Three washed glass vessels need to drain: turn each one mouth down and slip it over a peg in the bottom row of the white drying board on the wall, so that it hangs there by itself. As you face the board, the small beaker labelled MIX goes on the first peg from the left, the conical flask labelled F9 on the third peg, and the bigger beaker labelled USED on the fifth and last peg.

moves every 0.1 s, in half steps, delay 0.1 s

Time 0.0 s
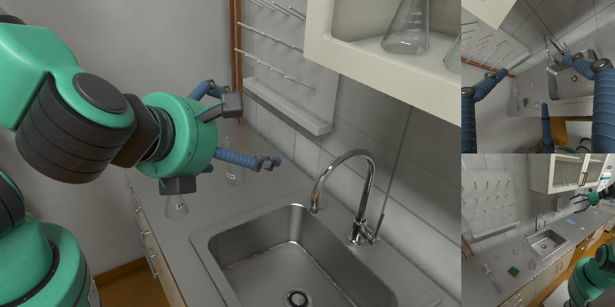C533 R504576373551551570577510437128e371473377

hold
R500502500
R500510500e500510500
R500520500e500522500
R500532500e498534500
R500538500e500540500
R500548500e502544498
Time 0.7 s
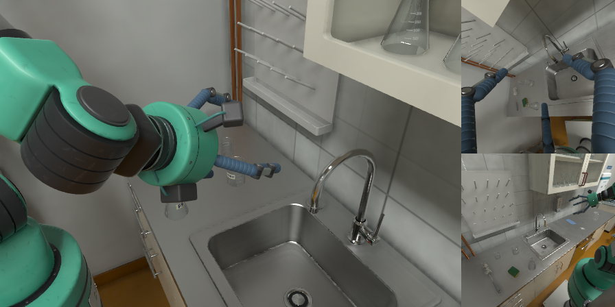C533 R504581373551551570577510437128e371479377

R500554500e506544497
R500550500e504544497
R500546500e502544500
R498544500e500544500
R500542500e498544500
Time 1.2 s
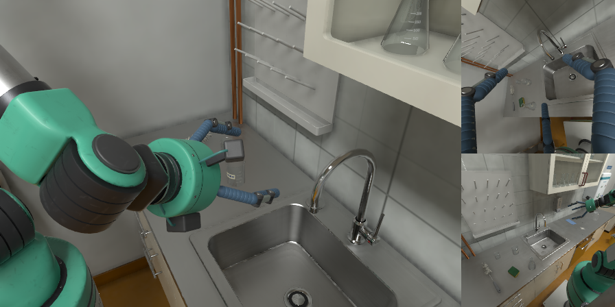C533 R504593373551551570577510437128e372491377

R500542500e498544500
R500540500e498544500
R500544500e500544500
R500544500e500544500
R500544500e500544500
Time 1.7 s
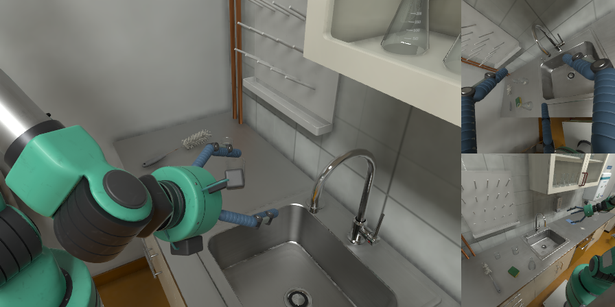C533 R504605373551551570577510437128e372502377

R500542500e500542500
R500540500e500542500
R500542500e500542500
R500540500e498542500
R500538500e498542500
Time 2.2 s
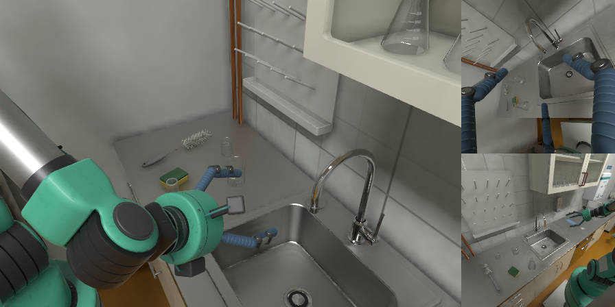C533 R504616373551551570577510437128e372513377

R500540500e498542500
R500542500e500542500
R500542500e500542500
R500540500e498542500
R500540500e498542500
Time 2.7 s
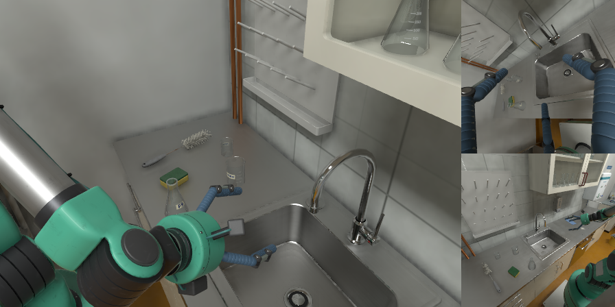C533 R504626373551551570577510437128e372524377

R500534500e496542503
R500524500e492536503
R500512500e494522503
hold
R500502500
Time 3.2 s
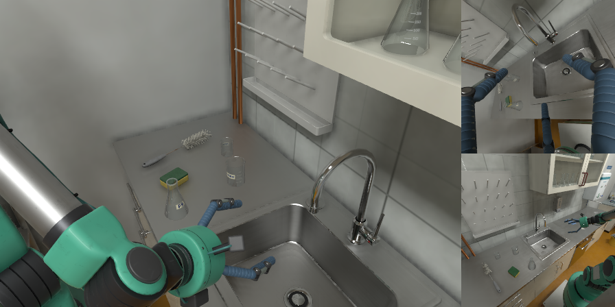C533 R504632373551551570577510437128e371531377

hold
hold
hold
R499502504494498499500
R499502508487494498500
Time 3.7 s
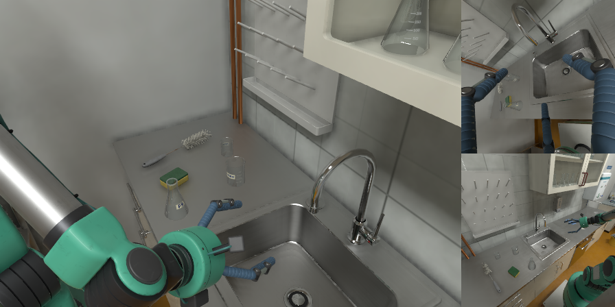C533 R504633373550552569577509437128e371531377

R497502517475490498500
R496506521463486499500
R492506534451480497500
R493506538444474494492
R493506538439472491500
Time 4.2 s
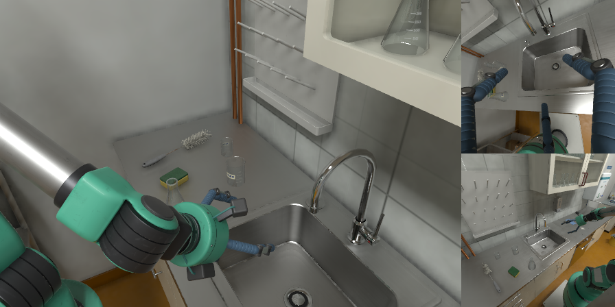C533 R502635380543572555586487450128e360531379

R492504536439472487500
R494504534440472484500
R496504533444474482500
R498502535447472477500
R497500539452468470496
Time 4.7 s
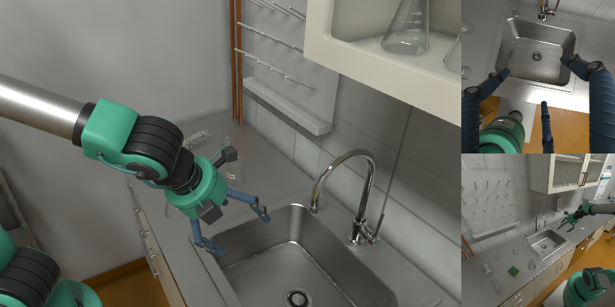C533 R501636389546586523589456488120e346533371

R500500545459462463500
R499500551464460458500
R498502555469458455500
R497502562473454452494
R497502564477454451500
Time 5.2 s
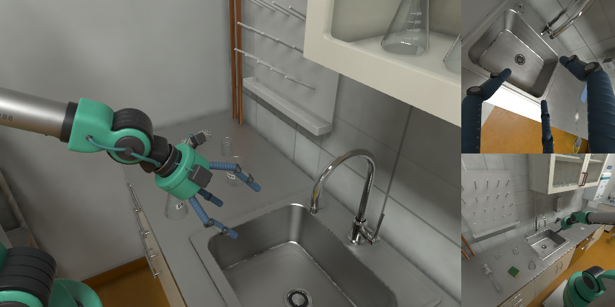C533 R501636402569570517563430535110e335538360

R498502565477454451500
R499502561478460455500
R498502557481466461500
R497502553481472465494
R497504560477470462500
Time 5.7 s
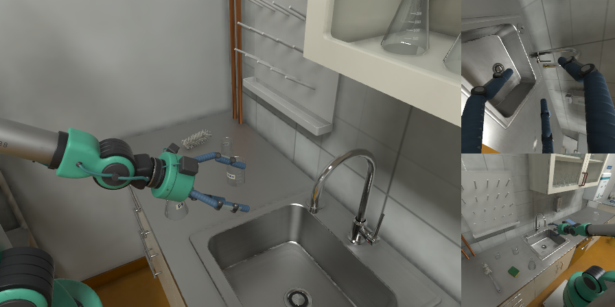C533 R501635417583547531518425564104e335541354

R496508570472466456500
R496510578465464455500
R495510582460464457496
R495514586454466462500
R496518588449466467496
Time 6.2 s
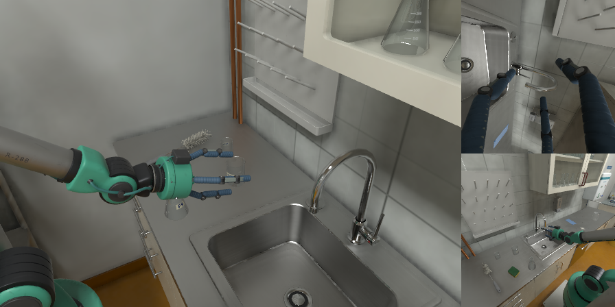C533 R500637437585528545472452583100e349539353

R494520592446468469500
R493524595444468470497
R491528597442468472500
R492530599442470472496
R488534604442470472500
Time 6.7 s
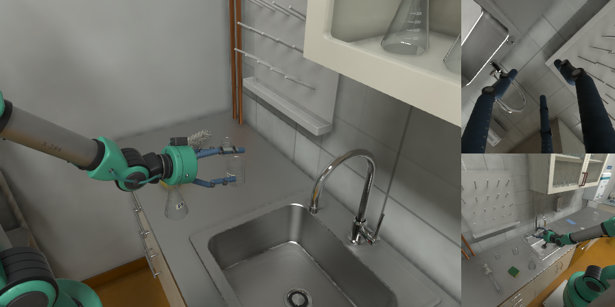C533 R498643462579530553443507582089e367536360

R487538608442468474493
R485542610442468474500
R484544613442468474500
R481550617444466473500
R477550618447466475495
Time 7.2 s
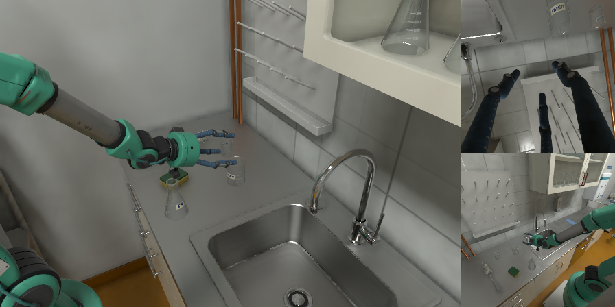C533 R493653491573540556433557548082e385533378

R475554618449466477500
R475556620453464478500
R473556619457464477500
R472556617460464479494
R470558617462466479500
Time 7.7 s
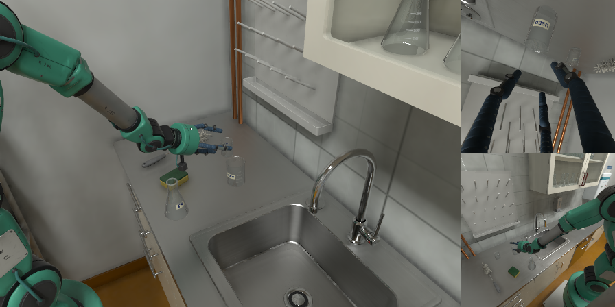C533 R486667522565549558441581499071e398536404

R472558615465466478500
R475558608472468479500
R479558595476470482500
R488552577483478487500
R494546558488484490500
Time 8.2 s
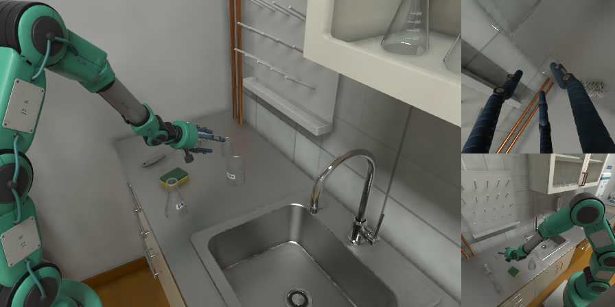C533 R479681548559552561460585466071e404544427

R500532535493490495500
R505524517
R505512507500498500500
hold
hold
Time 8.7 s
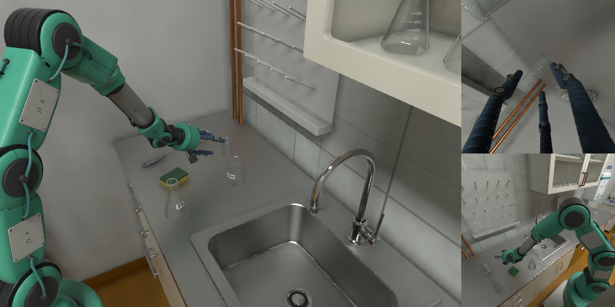C533 R479687553558553562464585461071e406548433

hold
R505506503
R510510510
R518520521
R525526528
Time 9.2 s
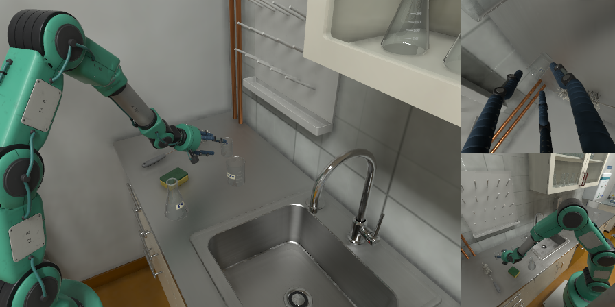C533 R481689555558553562464585461071e408550436

R528530531
R526528530
R521522525
R515520518
R510512510
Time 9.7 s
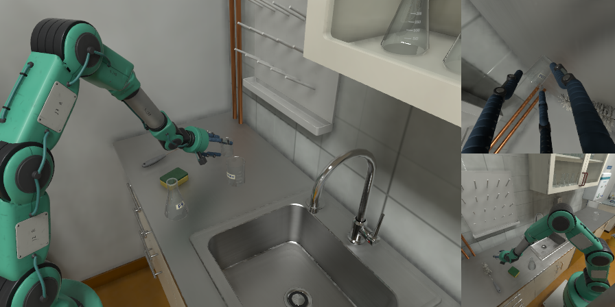C533 R487695562558553562464585461071e413556444

R505506507
R505502503
hold
hold
hold
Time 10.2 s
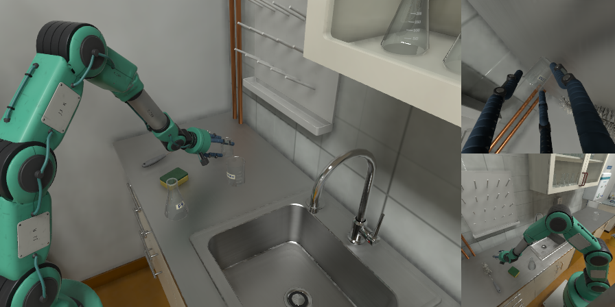C533 R488696563558553562464585461071e413557445

R500500500500500500483
R500500502
hold
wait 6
R500494500
R500486500
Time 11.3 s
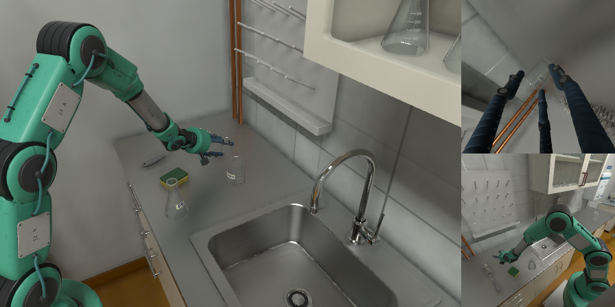C533 R488696563558553562464585461063e413557445

R502474502504502501500
R502464502508504501500
R501452504518508501500
R501442508527512503500
R502440512540516505500
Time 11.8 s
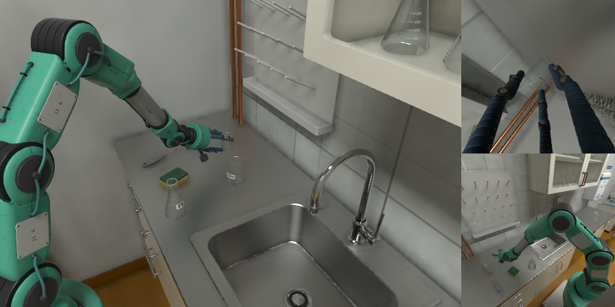C533 R489688564560548564462587470063e411554441

R504442513548520506500
R502442514556520504500
R505442515558518506500
R504444513560512507500
R504442513562508507500
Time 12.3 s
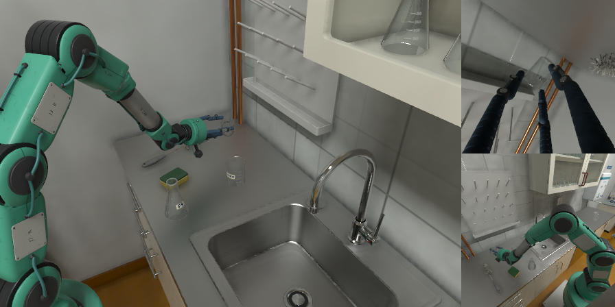C533 R490673568568522570455588516063e409557443

R502444514562506507500
R502446514562502507500
R502444514562498507500
R502446514563494509500
R502444514561490509500
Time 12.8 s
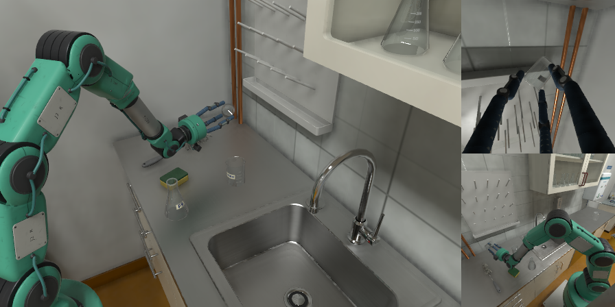C533 R491659571569490571449562559063e411565449

R502446512560488507500
R502446512560484507500
R500448512560480507500
R502444512558476506500
R502446510556474506500
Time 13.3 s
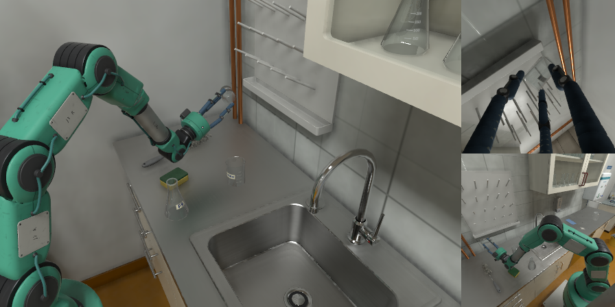C533 R491645574562459567435521573063e416574455

R502448512556470504500
R500450512554468504500
R500450512551466503500
R500448510549462501500
R502448510547460500500
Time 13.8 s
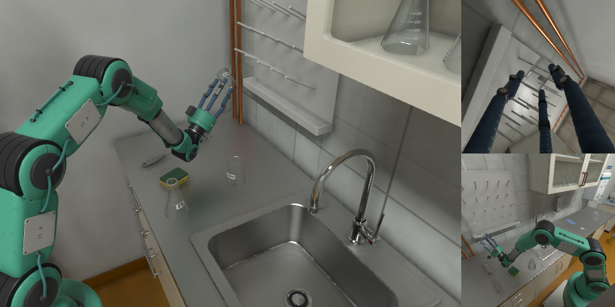C533 R491632577548433556417486554063e422584462

R502450510547458500500
R498450511544456498500
R500452510540454497500
R501450508538452495500
R499452508535450494500
